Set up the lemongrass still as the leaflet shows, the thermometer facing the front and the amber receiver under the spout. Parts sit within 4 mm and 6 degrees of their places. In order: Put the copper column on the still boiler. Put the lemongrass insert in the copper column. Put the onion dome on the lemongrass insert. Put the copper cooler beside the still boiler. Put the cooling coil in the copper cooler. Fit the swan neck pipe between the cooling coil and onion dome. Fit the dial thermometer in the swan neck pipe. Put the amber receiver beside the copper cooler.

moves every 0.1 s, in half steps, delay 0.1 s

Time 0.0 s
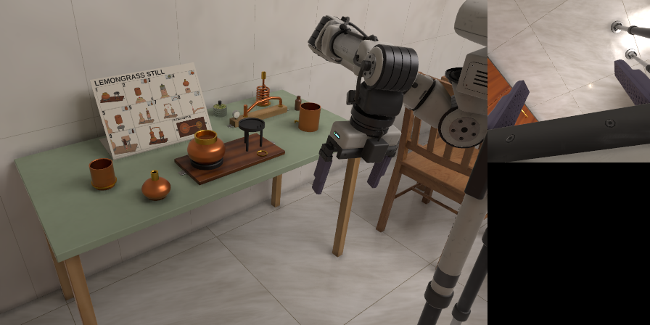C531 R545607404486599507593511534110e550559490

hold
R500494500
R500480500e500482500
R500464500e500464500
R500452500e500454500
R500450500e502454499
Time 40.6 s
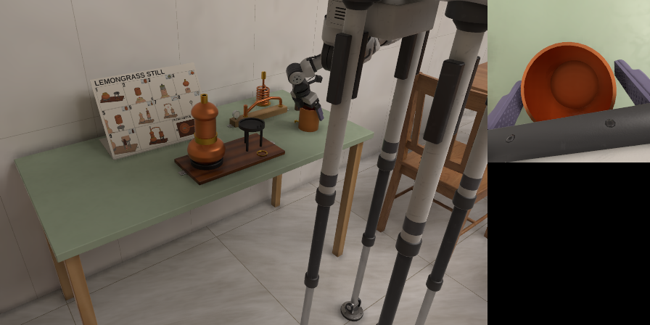C531 R573680647539587530562499421110e627582616

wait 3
R500500500500500500460
R500500500500500500460
R500500500500500500460
hold
R500500500500500500460
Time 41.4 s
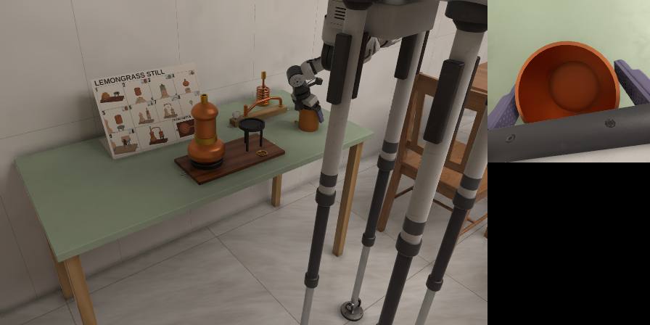C531 R573682647539587530562499421103e626584616

R500500500500500500460
R500500500500500500490
R500500500500500500490
R498488501500496500490
R496470501500490500500
R483460497500482500500
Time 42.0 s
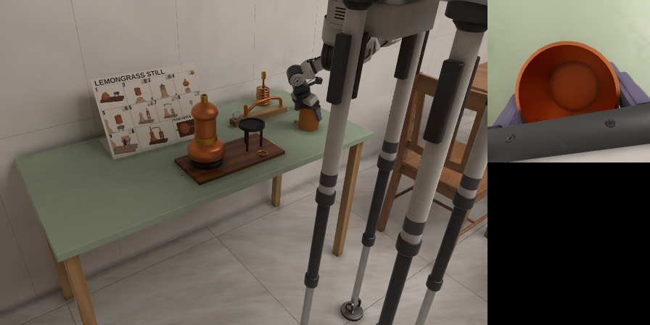C531 R573680648539587531564499423086e627584616

R467462493500472500500
R453470490500466500500
R448476486500464500500
R447480485500464500500
R445482486500464500500
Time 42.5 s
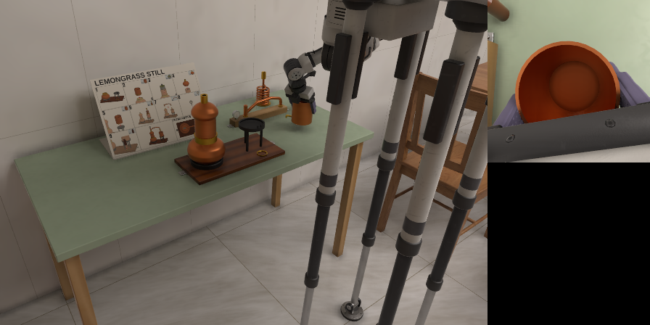C531 R563672645529587540582499443086e625577617

R445484486501464502500
R446486483501464502500e477480513
R447484482500464500500
R446484480500462500500
R447484482500464500500
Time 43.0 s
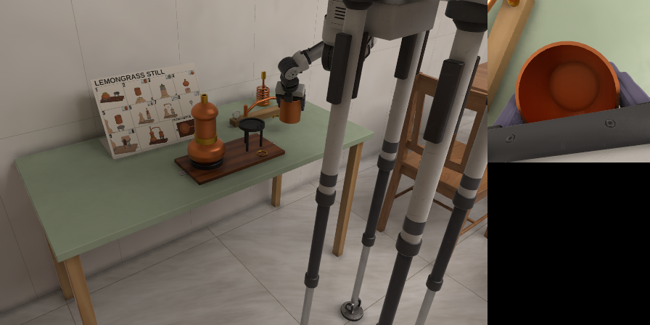C531 R548668641513587548596500473086e619572620

R446482480500464500500
R446480480500464500500
R447482477500462500500
R450482478500464500500
R455484479500468500500
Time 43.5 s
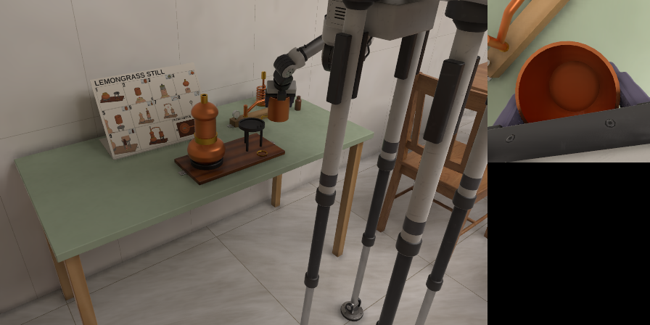C531 R534664635497587550600500507086e613568623

R466486484498476501500
hold
hold
hold
hold
hold
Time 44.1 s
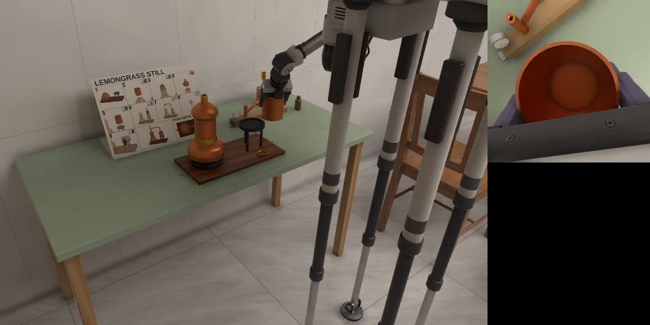C531 R529662633490587548598500521086e611565623

B499497500
B498491500
B497483500
B496476500
B495471500
B495467499
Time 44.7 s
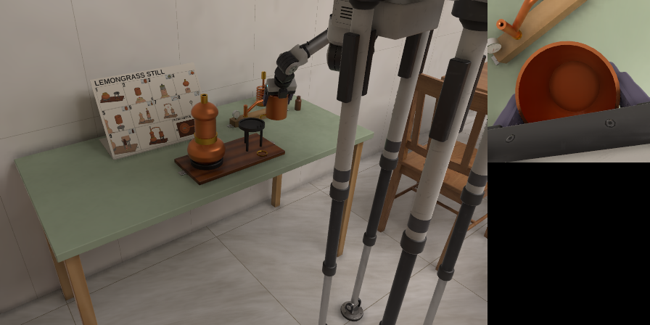C531 R534662636490587548598500521086e616565626

R499498498 B494463499
B493460500
B493459500
B493459500
B493460500
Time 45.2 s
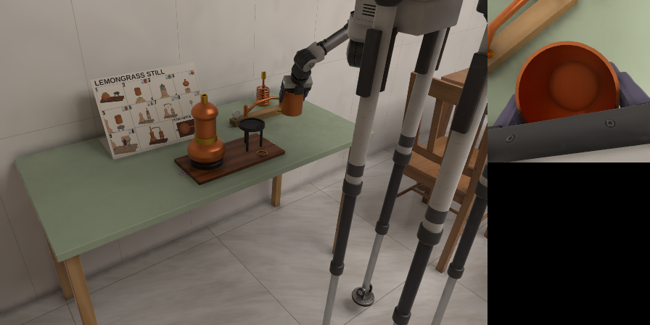C531 R552662646490587548598500521086e634565637

B494462500
B495466499
B495471499
B496476500
B497482500
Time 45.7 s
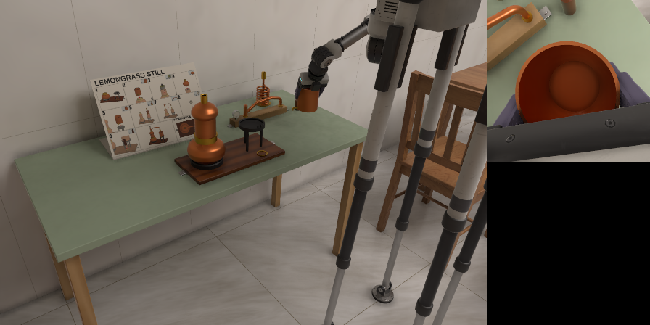C531 R569662656490587548598500520086e651565646

B498488500
hold
hold
hold
R481492489500486500500 B500499500
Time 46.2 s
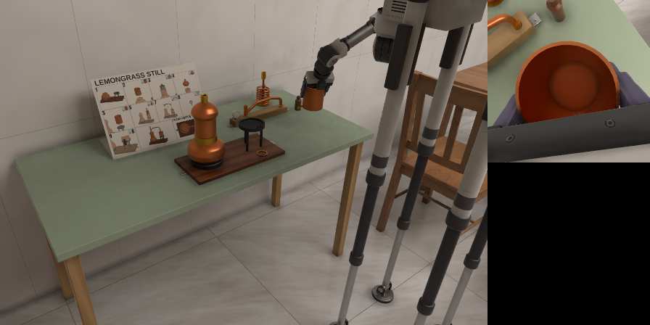C531 R573662658490587548598500521086e655565649

R460484479500470500500
R448478472500464500500
R449478469500462500500
R449478469501462502500
R450478468501462502500
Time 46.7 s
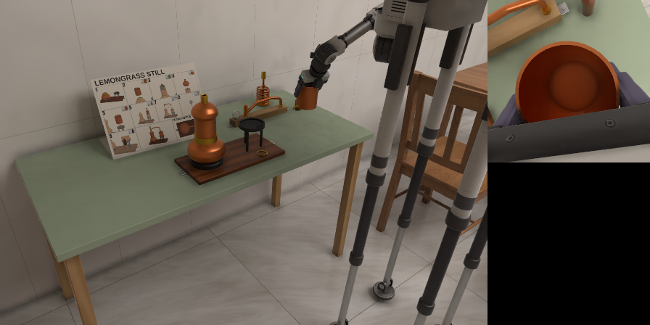C531 R564658653479587544590500543086e651561650

R451478465500462500500e481486503
R452478462500462500500e493506504
R453478464500462500500e493506504
R454480463498462501500e485490503
R455480460498460501500e482488502
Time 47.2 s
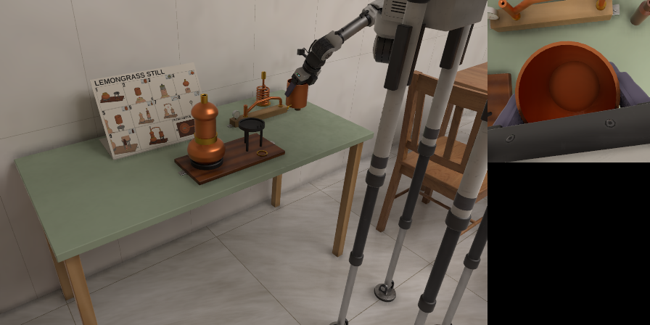C531 R551653644465587534570500572086e647560651

R455480457501460502500e487508506
R458482458501462502500e483508506
R459482455500462500500e473492506
R460484454500462500500e466480503
R459484452500462500500e471498507
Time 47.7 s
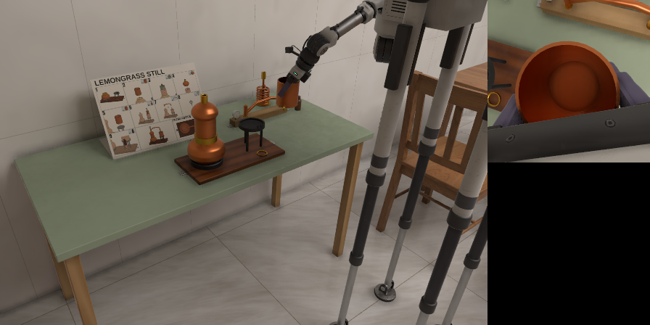C531 R540648633455587520540500592086e642559653

R461486451500462500500e476514511
R466488451498462501500e471508507
R466490448498462501500
R466492448500462500500
R468494447500462500500
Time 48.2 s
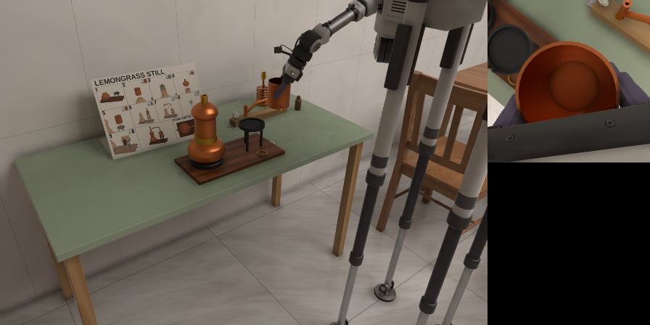C531 R530645620450587502506501600086e633558655

R469496446501462502500
R471498445501462502500
R472500446500462500500
R476502449500464500500
R479502454500470500500
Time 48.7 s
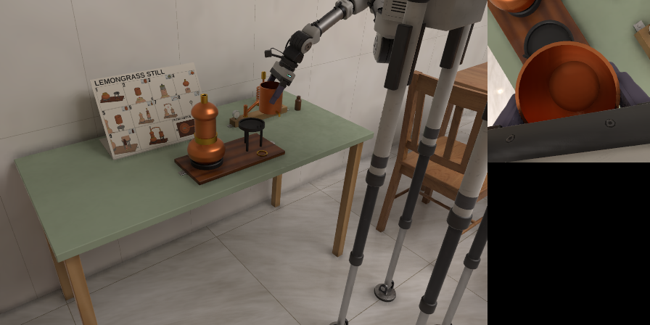C531 R521645606452587485471500596086e620556656

R489500472500482500500
hold
R500498500
hold
R497500499
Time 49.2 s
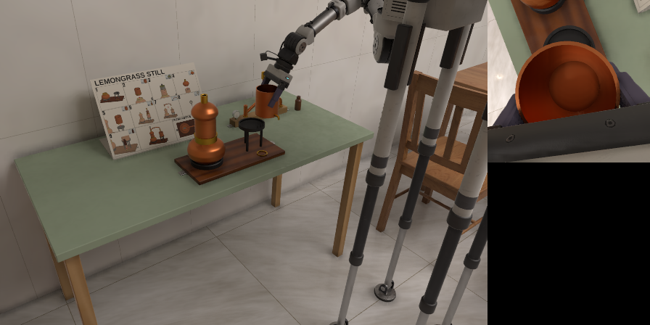C531 R519646599455587479457500590086e614557656

R479500490e473500499
R459500481e448506498
R445506474e435514499
R442512473e431520497
R455518479498500501500e445522496
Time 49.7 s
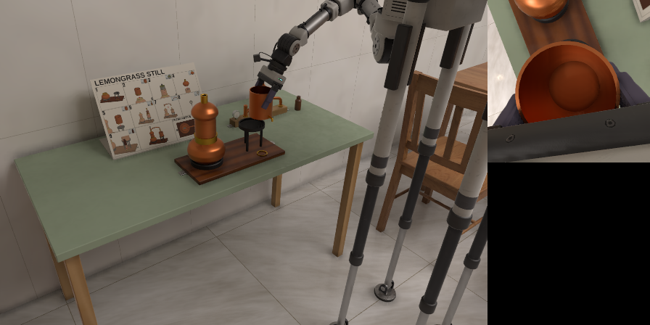C531 R511646596455587479457500590086e605558656

R475520488
R490516495
R499512498500500500500
R501512502
R501512502
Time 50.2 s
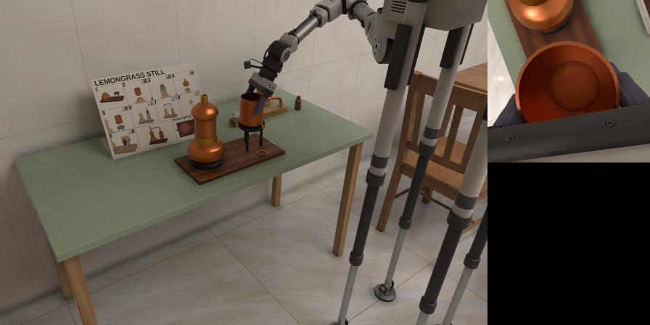C531 R504651593455587478457500590086e596563656

R500510500
R502510499
R502506499
hold
hold
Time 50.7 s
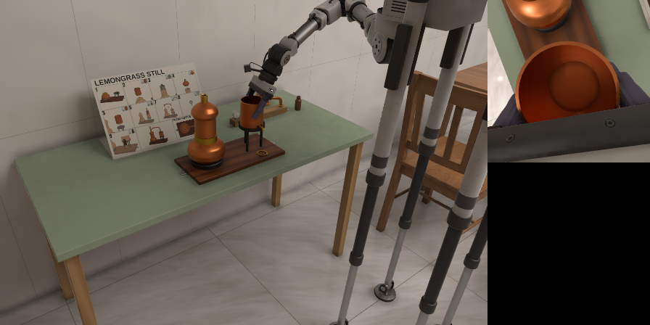C531 R504654593455587479457500590086e596565656

R500502500500500500524
hold
hold
R500502500
hold
hold
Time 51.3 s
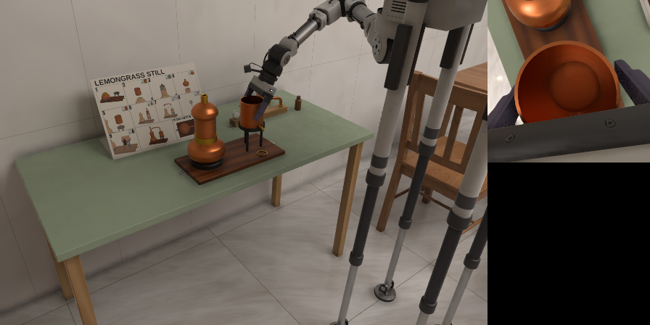C531 R504655593455587479457500590110e596566656

R503488501
R509466503
R513446506
R514434507
R516434518500506500500
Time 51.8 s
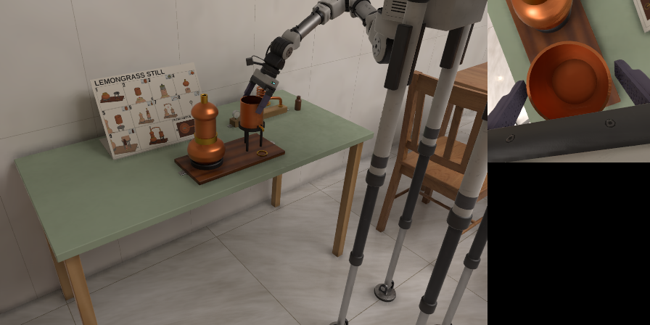C531 R506647594455587479457500590110e599561656

R516438540500516500500e561488506
R517448566499526503500
R517460589499532503500e582510509
R518472605502534503500e581520507
R519482609501536504500
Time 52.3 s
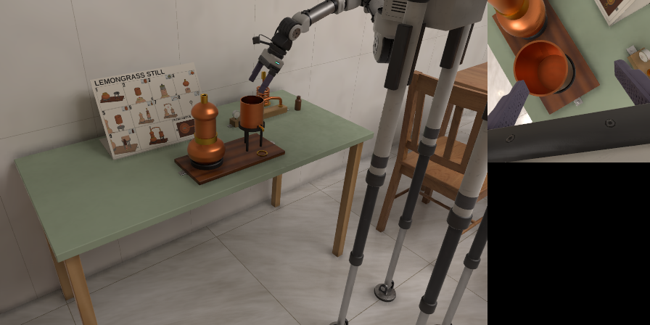C531 R511633610450586488476499597110e615557656

R517492611501536504500
R516500612501536502500
R517506613501536502500
R517512613502536503500e537502495
R517516611501536504500
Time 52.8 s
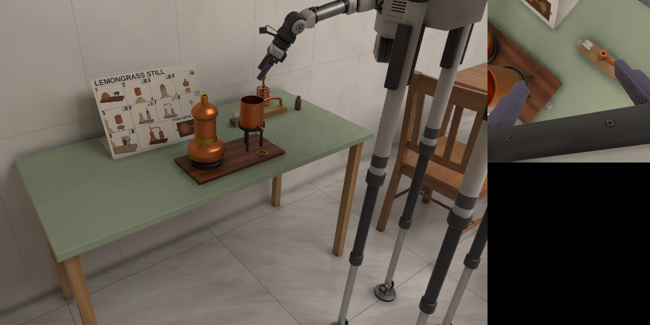C531 R515632639447584506509498600110e631560656

R516518609502536503500
R517522611502536503500
R515524610502534503500
R515528610502536503500
R516528609502536503500e501520504
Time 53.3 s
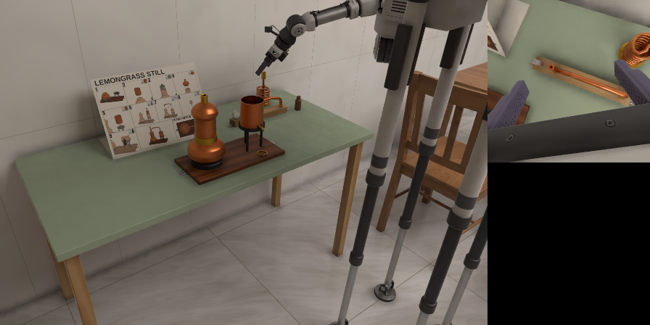C531 R520638669449582524540498592110e637565656

R515528607501536504500
R513528608501536504500
R514528606502534503500
R513526601502532503500
R511518586501528502500
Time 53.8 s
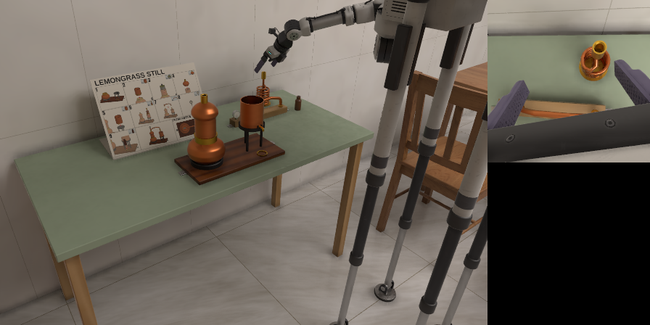C531 R523645697457581540567499574110e635572658

R508512567501522502500
R503508541501514502500
R502504518
R501500504502502499500
R500498500
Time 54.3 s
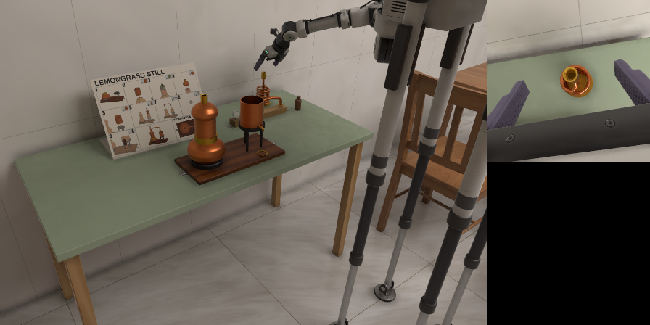C531 R525648710462580546577500564110e631577659

hold
R497508502500500500460
R493524507500500500460
R489540509500500500460
R488548510e479524504
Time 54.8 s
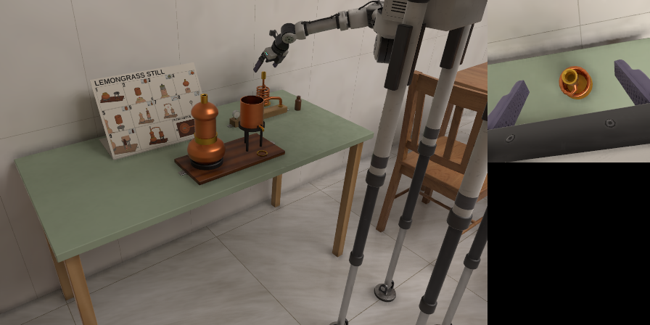C531 R524651711462580547577499564110e630578659

R490546514
R490542511500500500460
R494530506500500500470
R498514504
hold
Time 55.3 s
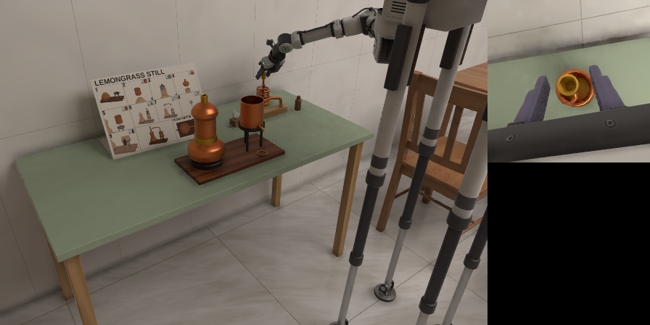C531 R522661713462580547577499564050e625584660

R500500500
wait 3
R500500500500500500460
R500500500500500500460
R500500500500500500460
hold
R500500500500500500462
